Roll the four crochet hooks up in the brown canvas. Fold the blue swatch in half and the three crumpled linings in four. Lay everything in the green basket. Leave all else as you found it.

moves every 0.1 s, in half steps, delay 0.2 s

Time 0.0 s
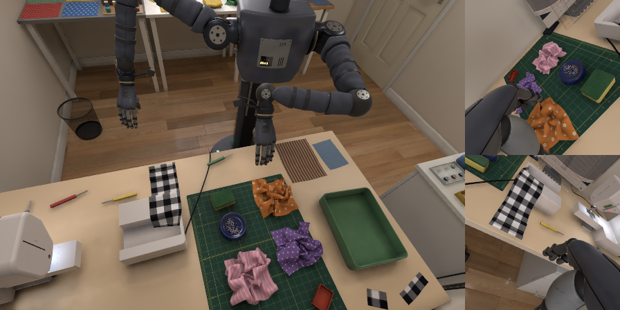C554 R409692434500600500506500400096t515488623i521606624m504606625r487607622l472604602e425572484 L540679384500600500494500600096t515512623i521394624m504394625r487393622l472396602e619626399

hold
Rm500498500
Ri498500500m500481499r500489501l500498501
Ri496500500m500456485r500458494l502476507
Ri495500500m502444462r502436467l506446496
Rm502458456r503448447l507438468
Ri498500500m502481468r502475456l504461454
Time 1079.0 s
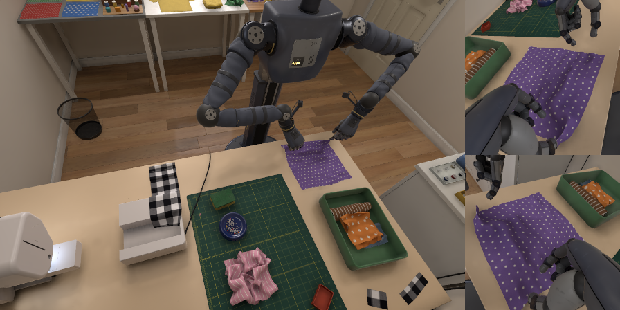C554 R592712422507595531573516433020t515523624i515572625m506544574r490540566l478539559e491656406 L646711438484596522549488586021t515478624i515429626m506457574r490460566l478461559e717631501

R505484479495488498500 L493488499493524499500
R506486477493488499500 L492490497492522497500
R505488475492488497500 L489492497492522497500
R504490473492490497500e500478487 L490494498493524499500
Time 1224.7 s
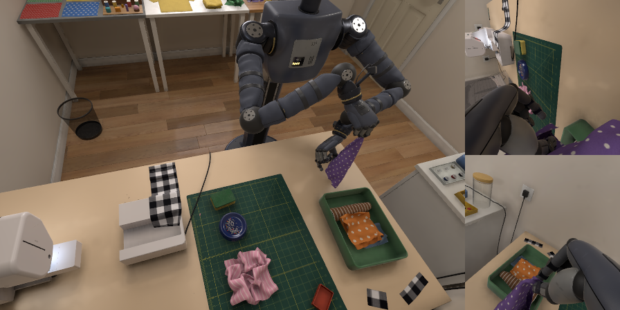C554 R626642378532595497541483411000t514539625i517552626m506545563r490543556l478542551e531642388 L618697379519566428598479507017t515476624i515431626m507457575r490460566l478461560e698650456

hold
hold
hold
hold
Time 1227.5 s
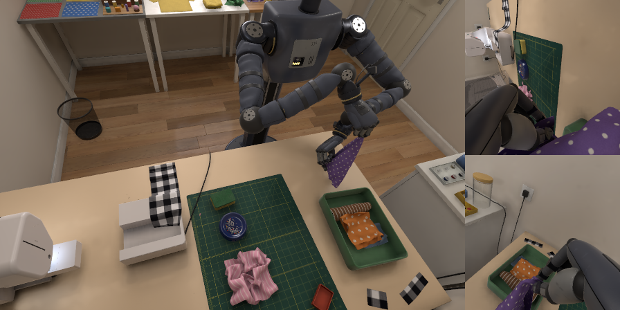C554 R626642378532595497541483411000t514539625i517552626m506545563r490543556l478542551e531642388 L618697379519566428598479507000t514462625i517448626m507457573r490460565l479461559e698650456

Lt503474489m500500497r500500497l501500497
Lm500500497
Lm500500497r500500497
Lm500500497r500500497l500500498
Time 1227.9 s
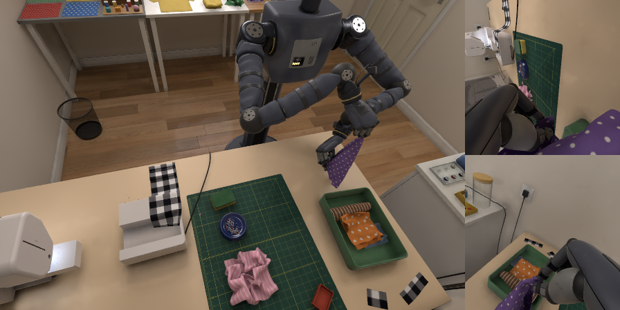C554 R626642378532595497541483411000t514539625i517552626m506545563r490543556l478542551e531642388 L618697379519566428598479507000t514462625i516448626m507456569r490460561l479461555e698650456

Lm500500497l500500498
Lm500500497r500499497l500500498
Lm500500497l500499498
Lm500499498
Lm500499498r499499499
Lm500499499l500499499
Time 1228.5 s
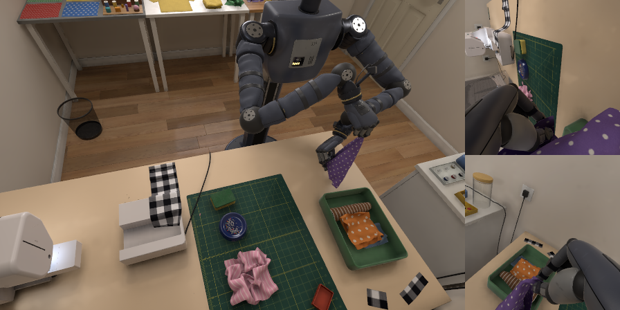C554 R626642378532595497541483411000t514539625i517552626m506545563r490543556l478542551e531642388 L618697379519566428598479507000t514462625i516448626m507456564r491459557l479460552e698650456

Lr499499499
L499500503r500499499l500499499
R502502499499496503500 L497498508503500501500r500498499
R504504500499492503500 L498496513504498503500
R506504499499490503500 L497494515505498504500
R506504499499490503500 L496494518506498503500
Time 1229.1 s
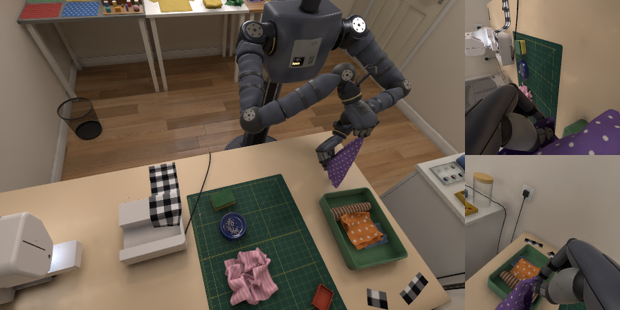C554 R626642378532595497543483411000t514539625i517552626m506545563r490543556l478542551e531642388 L618697379519567428598479507000t514462625i516448626m507455563r490458556l478458551e698650456

R508504498497490504500 L495492521506498503500
R508506498497488504500 L495490521506498503500
R509506500497486504500 L496490522506498503500
R509508500497486504500 L496490522506496503500
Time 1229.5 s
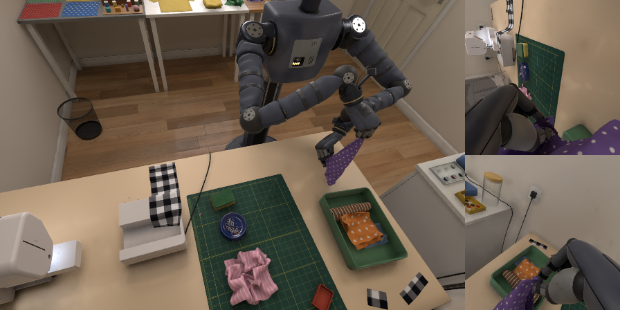C554 R627644378529596498551483415000t514539625i517552626m506545563r490543556l478542551e531642388 L617696384518571431598482507000t514462625i516448626m507455563r490457556l478458551e699649457

R509508500497486504500 L495488525509496504500
R511508499497486504500 L495488525509498504500
R511506499497484504500 L497486524507498505500
R511508499498484505500 L498486526507496505500
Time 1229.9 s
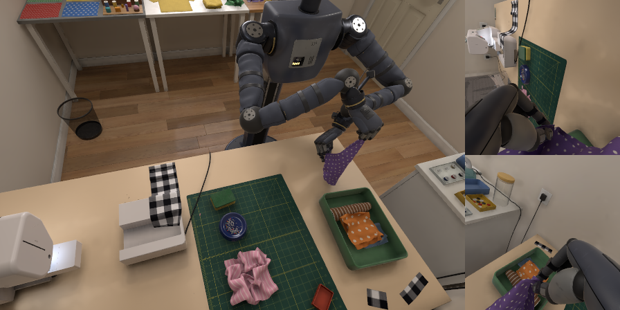C554 R629645378526596500560483422000t514539625i517552626m506545563r490543556l478542551e531641388 L616693389518575436598484509000t514462625i516448626m507455563r490457556l478458551e700648458

R512508501498484505500 L497484529510496506500
R512508501498482505500 L496484527510496506500
R513506500497482504500 L498482526509496504500
R513508500497482504500 L499480528512498505500
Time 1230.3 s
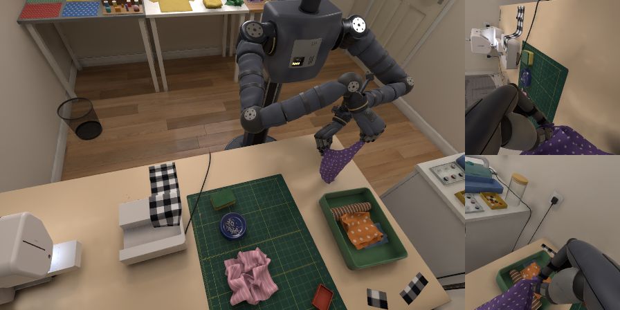C554 R632647378522597501569485430000t514539625i517552626m506545563r490543556l478542551e532641388 L615691395516579441599488510000t514462625i516448626m507455563r490457556l478458551e702647460

R514508502497480506500e504486495 L501480529514496506500
R514508502495480507500e507486496 L502478530517496507500
R515508503494480505500 L505476531517496507500
R515510503496478505500 L509472531517494507500
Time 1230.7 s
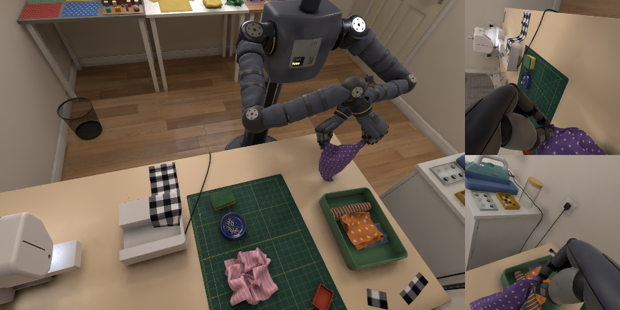C554 R634649378518598502580487441000t514539625i517552626m506545563r490543556l478542551e533639387 L615687402514585449599491512000t514462625i516448626m507455563r490457556l478458551e704644461

R515510503496478505500 L512470532520494508500
R517508502497478506500 L517470532520494508500
R517508502495478507500 L518470531519496506500
R515510503494480505500 L518472531519496506500
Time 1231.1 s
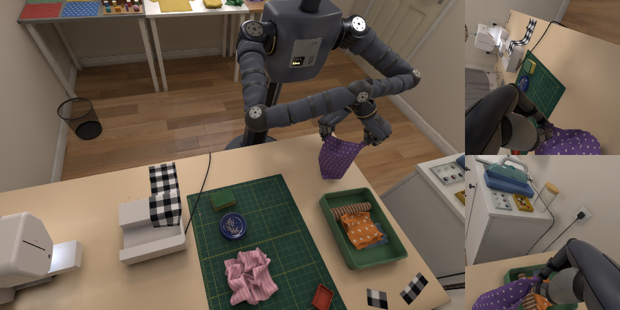C554 R638651378513599501589488455000t514539625i517552626m506545563r490543556l478542551e536638387 L617681409511592462599494515000t514462625i516448626m507455563r490457556l478458551e708639464

R515510503496480505500 L518472531519496506500
R515508503496478505500 L518472531520494508500
R515508503494478505500 L519472528518494509500
R515508503495480507500 L520476526517496507500
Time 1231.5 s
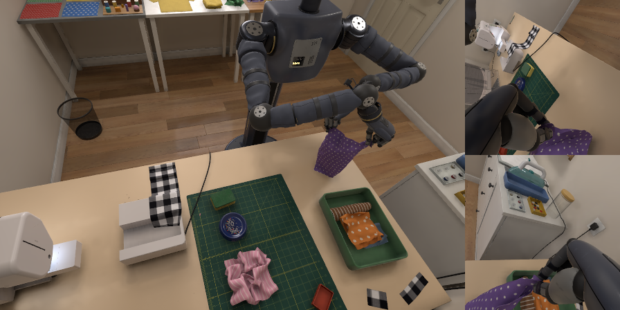C554 R641653379509600499595491470000t513540625i517552626m506545563r490543556l478542551e540636387 L621675416508597475598497517000t514462625i516448626m507455563r490457556l478458551e711634468

R515508503496482505500 L519478524516496505500
R513508502497484504500 L518480522515496503500
R513508502498484501500 L518480522515498503500
R513506502498484501500 L516482521515498503500
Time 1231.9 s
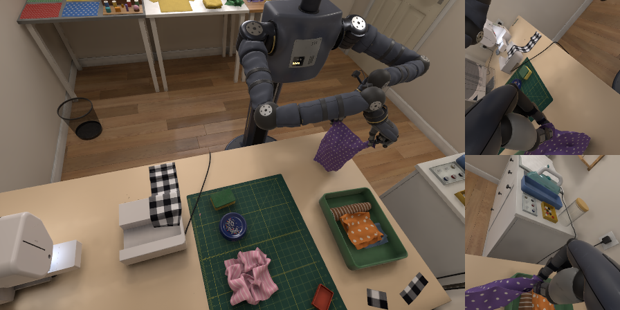C554 R644655379505600496599495484000t513540625i517551626m506545563r490543556l478542551e543635387 L626670422504599487598499521000t514462625i516448626m507455563r490457556l478458551e714630474

R513506502496486502500 L517482520513498502500
R513506502496488502500 L519482519511498503500
R511506503496488502500 L519484519513498502500
R511506503496486502500 L515486517513498502500
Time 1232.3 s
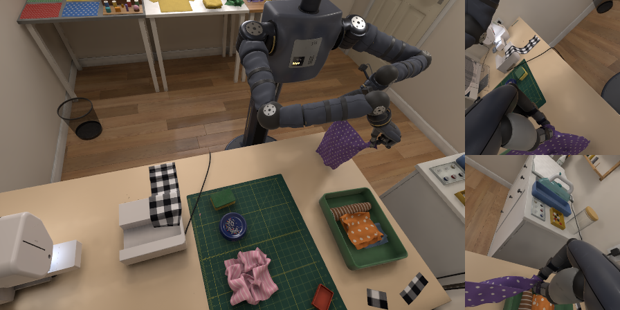C554 R647656380504600495600496496000t513540625i517551626m506545563r490543556l478542551e547635388 L629666427501600497598499522000t514462625i516448626m507455563r490457556l478458551e716627478

R510506502498488501500 L515486515511498503500
R510506502498488501500 L515488515511498503500
R510506502499490503500 L516490514511498503500
R508504503499490503500 L515490512510498502500
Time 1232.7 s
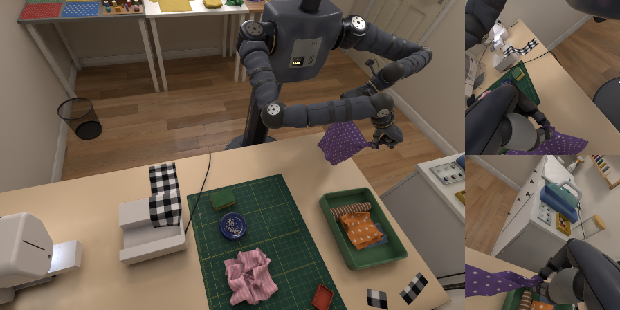C554 R649658380503600493600497505000t513540625i517551626m506545563r490543556l478542551e549635389 L633663431499600506597500524000t514462625i516448626m507455563r490457556l478458551e717625482

R508504503498490501500 L514490510510498502500
R508504503498490501500 L512490510508500503500
R505504502498492501500 L512492510508500503500
R504502500498494501500 L509494509
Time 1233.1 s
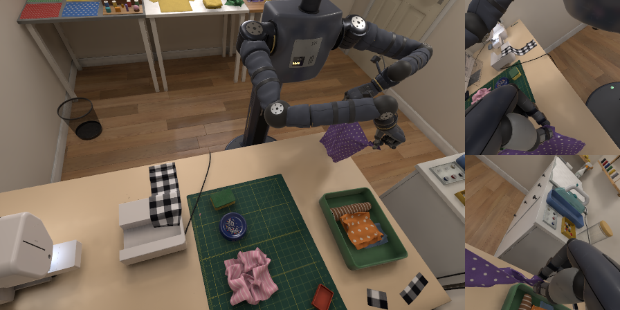C554 R651659381502600493599499513000t513540625i517551626m506545563r490543556l478542551e552634389 L636661434497599513597500525000t514462625i516448626m507455563r490457556l478458551e718624485

L505498504
hold
L500500500
hold
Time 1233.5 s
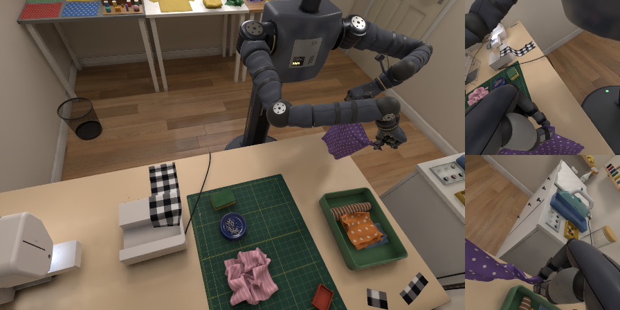C554 R652659381502600492599499516000t513540625i517551626m506545563r490543556l478542551e553634389 L638660435496599516597500525000t514462625i516448626m507455563r490457556l478458551e718624487

hold
hold
hold
hold
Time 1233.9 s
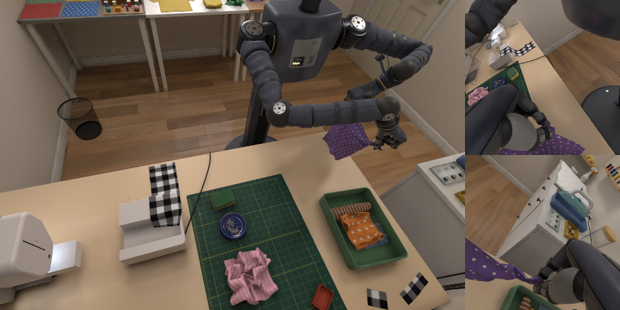C554 R652659380502600492599499516000t513540625i517551626m506545563r490543556l478542551e553634389 L638660435496599516597500525000t514462625i516448626m507455563r490457556l478458551e718624487

hold
hold
hold
hold
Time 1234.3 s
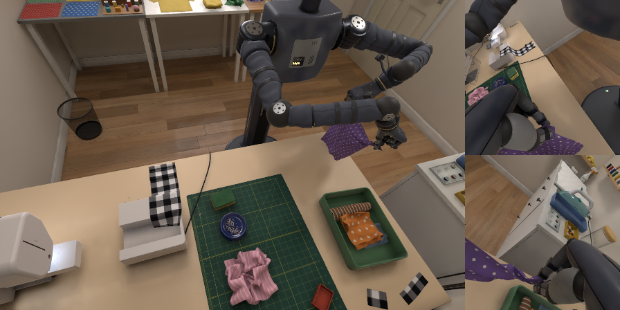C554 R652659380502600492599499516000t513540625i517551626m506545563r490543556l478542551e553634389 L638660435496599516597500525000t514462625i516448626m507455563r490457556l478458551e718624487

hold
hold
hold
hold
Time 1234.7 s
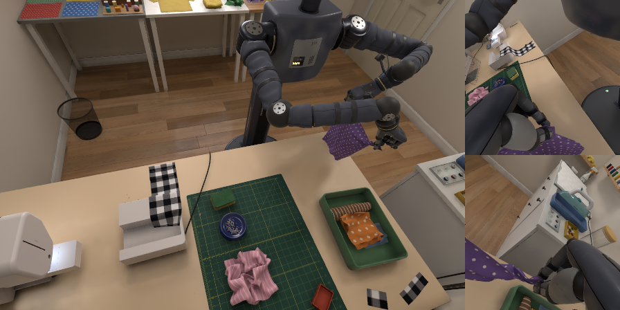C554 R652659380502600492599499516000t513540625i517551626m506545563r490543556l478542551e553634389 L638660435496599516597500525000t514462625i516448626m507455563r490457556l478458551e718624487

hold
hold
hold
hold
hold
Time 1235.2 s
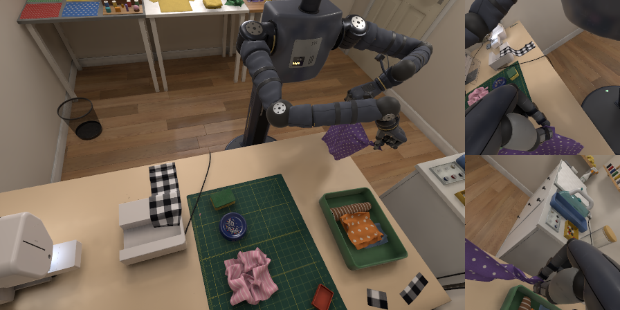C554 R652659380502600492599499516000t513540625i517551626m506545563r490543556l478542551e553634389 L638660435496599516597500525000t514462625i516448626m507455563r490457556l478458551e718624487

hold
hold
hold
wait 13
R500500500500502500500
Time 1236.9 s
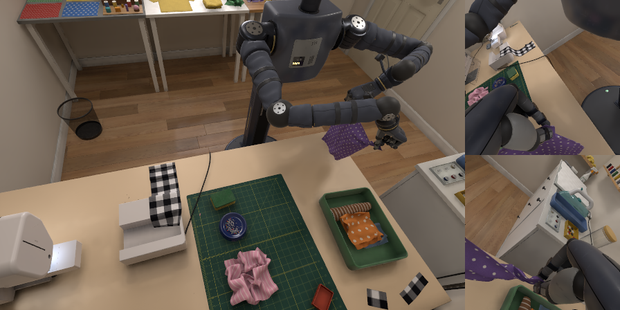C554 R652659380502600492599499516000t513540625i517551626m506545563r490543556l478542551e553634389 L638660435496599516597500525000t514462625i516448626m507455563r490457556l478458551e718624487

R500500500502508499500
R500500500506514499500
R499500498508518498500
R499500498508522498500
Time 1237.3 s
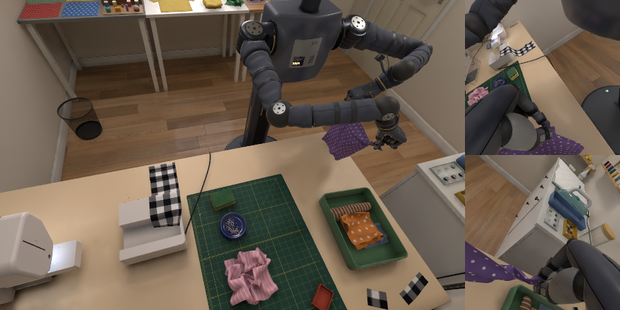C554 R652660381502600494599499511000t513540625i517551626m506545563r490543556l478542551e553634389 L638660435496599516597500525000t514462625i516448626m507455563r490457556l478458551e718624487

R499500498510526497500
R499498498511528499500
R499500498511530499500
R499500498510530497500
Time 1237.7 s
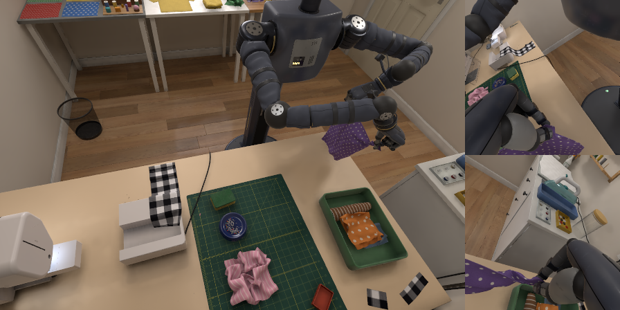C554 R652660380503600501600497492000t513540625i517551626m506545563r490543556l478542551e551636390 L638660435496599516597500525000t514462625i516448626m507455563r490457556l478458551e718624487

R499500498510528497500e492502497
R499498498511528499500 Le499496498
R499498498511528499500
R500500500512528498500
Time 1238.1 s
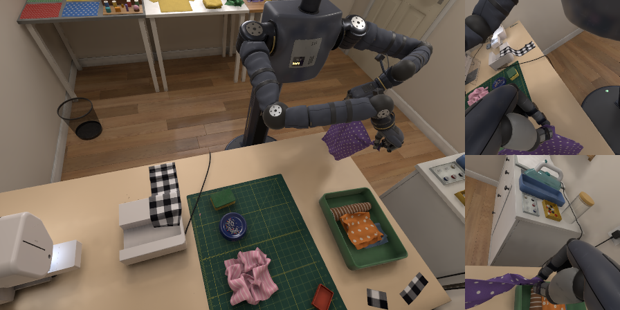C554 R652659380505600507596497471000t513540625i517551626m506545563r490543556l478542551e550636389 L638660435496599516597500525000t514462625i516448626m507455563r490457556l478458551e718623487

R500502500510528497500
R499500498510528497500
R497500499511528499500
R497500499510530497500
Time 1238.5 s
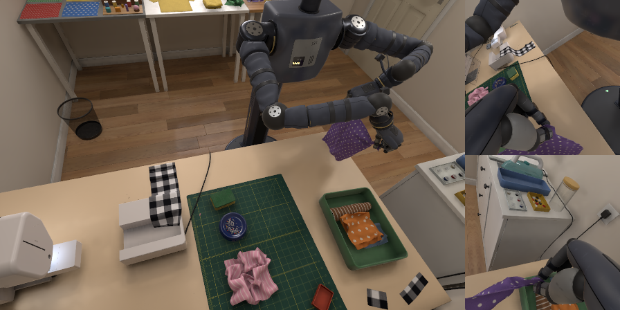C554 R652660380510599514587499451000t513540625i517551626m506545563r490543556l478542551e550638390 L638660435496599516597500525000t514462625i516448626m507455563r490457556l478458551e718623487

R498500501507530496500
R498500501505530497500
R500500500504530498500
R500500500504530498500
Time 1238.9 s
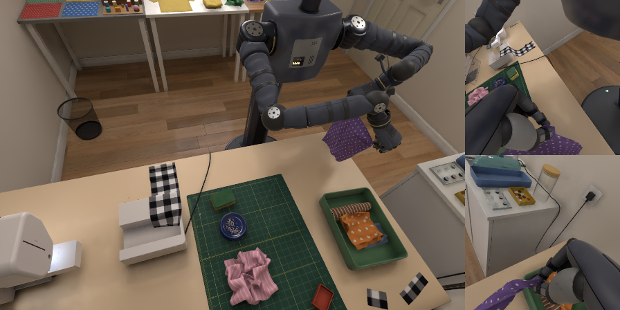C554 R652660380515597517574500433000t513540625i517551626m506545563r490543556l478542551e550640390 L638660435496599516597500525000t514461625i516448626m507455563r490457556l478458551e718623487

R498500501504530498500
R498500501504530498500
R498500501504530498500
R498500501505530497500
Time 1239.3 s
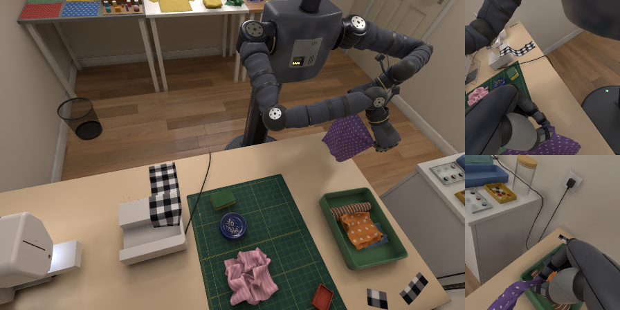C554 R652659380521597516557501418000t513540625i517551626m506545563r490543556l478542551e552641391 L638660435496599516597500525000t514461625i516448626m507455563r490457556l478458551e718623487

R498500501505530497500e511500503
R498500501504530498500
R498500501504530498500
R498500501504530498500
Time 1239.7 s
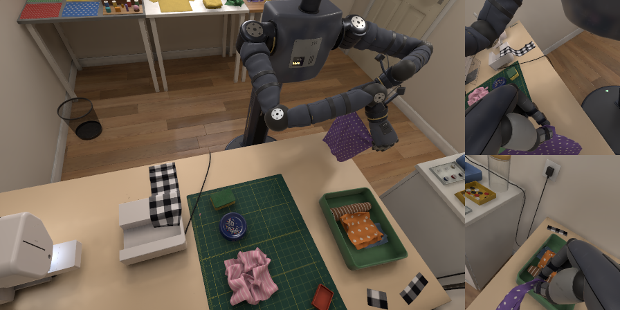C554 R652659380526596514537503407000t513540625i517551626m506545563r490543556l478542551e554641392 L638660435496599516597500525000t514461625i516448626m507455563r490457556l478458551e718623487

R500500500504530498500
R501500502504526498500e513488500
R500500500504522498500e505476493
R498498501502516499500e503476492
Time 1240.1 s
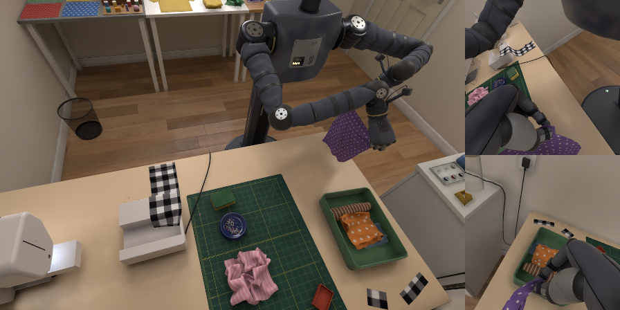C554 R652660380530595511517506402000t512540625i517551626m506545563r490543556l478542551e557641393 L638660435496599516597500525000t514461625i516448626m507455563r490457556l478458551e718623487

R498500501502510499500e502482495
hold
R500500500500502500500
hold
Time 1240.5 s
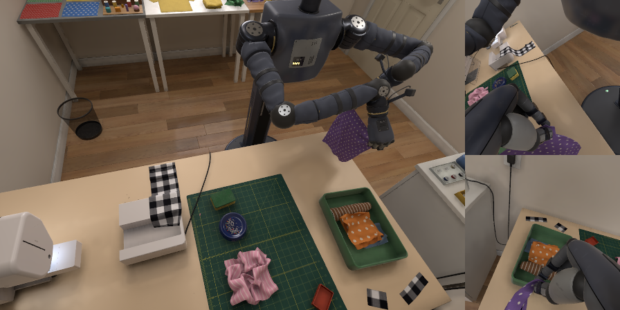C554 R652660380532594509508507401000t512540625i517551626m506545563r490543556l478542551e557638392 L638660435496599516597500525000t514461625i516448626m507455563r490457556l478458551e718623487

hold
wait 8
R500504500 L500504500
R498510501 L499510498
R497514499 L497514499
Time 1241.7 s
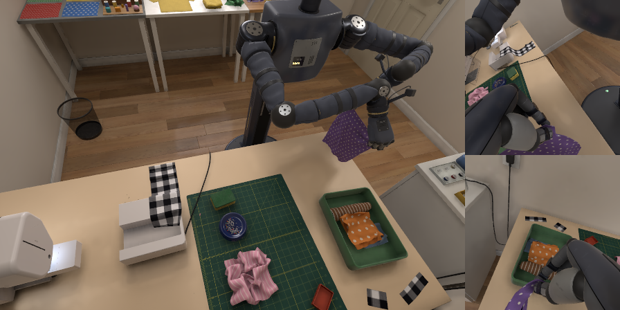C554 R652660380532594509508507401000t512540625i517551626m506545563r490543556l478542551e558638392 L638660435496599515597500525000t514461625i516448626m507455563r490457556l478458551e718623487

R497516499 L497514499
R496516500 L497514499
R496516500 L497514499
R495514498499500503500 L495516498497500499500
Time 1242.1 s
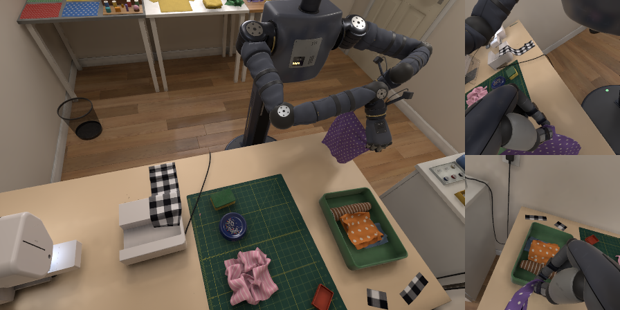C554 R652663380532594509508507401000t512540625i517551626m506545563r490543556l478542551e557640393 L637663435496599516597500525000t514461625i516448626m507455563r490457556l478458551e718624487

R492516497 L494516497
R487516498 L489514497
R485516497 L485514497
R479514495498500501500 L478514496
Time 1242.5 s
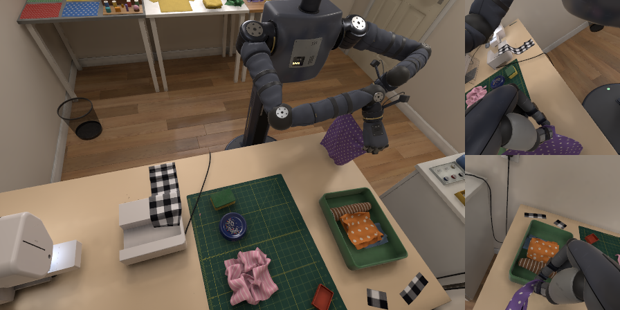C554 R650667380531595509508506401000t512540625i517551626m506545563r490543556l478542551e555641393 L636666434497599515597500525000t514461625i516448626m507455563r490457556l478458551e718626485

R474514493 L474516493497500499500
R471514492 L471516492
R469516492e469506493 L469516493
R469518493499500503500e469504493 L471516492
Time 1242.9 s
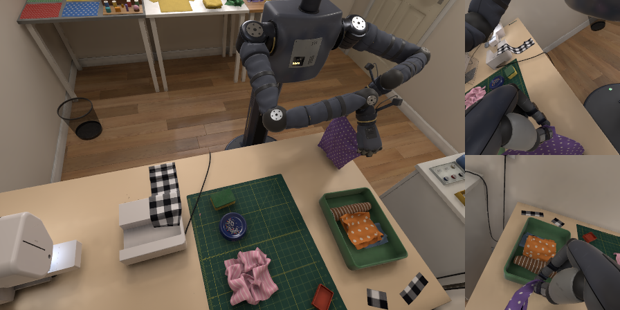C554 R645670379530595508508506400000t512540625i517551626m506545563r490543556l478542551e550644392 L631670433497599514597499525000t514461625i516448626m507455563r490457556l478458551e716629481

R471520492 L471520492498498501500e492510475
R474522493 L471522492
R474522493 L474522493497500499500
R473524491499500503500 L474524493
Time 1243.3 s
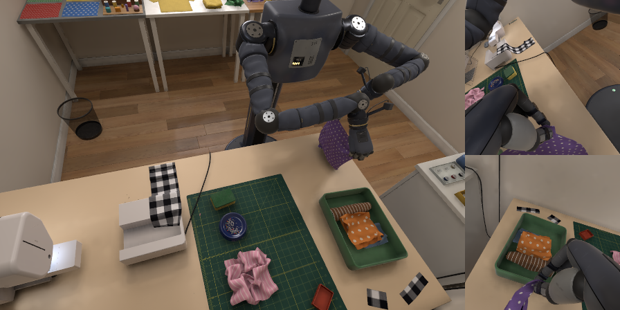C554 R639674377529595507508505400000t512540625i517551626m506545563r490543556l478542551e543646391 L624674431497599513597500526000t514461625i516448626m507455563r490457556l478458551e714632475

R473526491 L471526492497500499500
R472528494 L471528492
R472528494498500501500 L474528493
R471530492 L474528493497500499500
